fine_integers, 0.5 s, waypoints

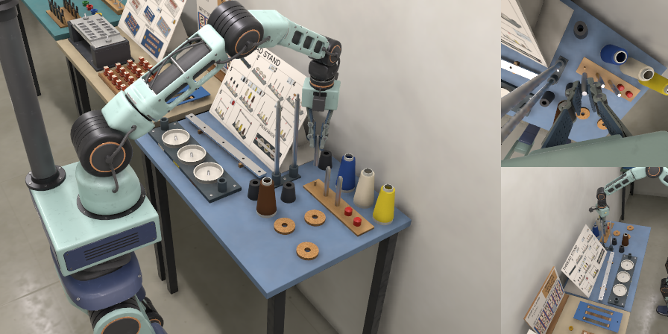R 643 84 176, 1 0 -100, 75 -66 1, 13. Base. Camera -187 -1024 1151, 38 69 -62, 87 -49 0
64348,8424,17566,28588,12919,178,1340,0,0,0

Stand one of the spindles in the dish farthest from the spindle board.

58942,7822,28051,23825,20506,72,0,-3,-10,0
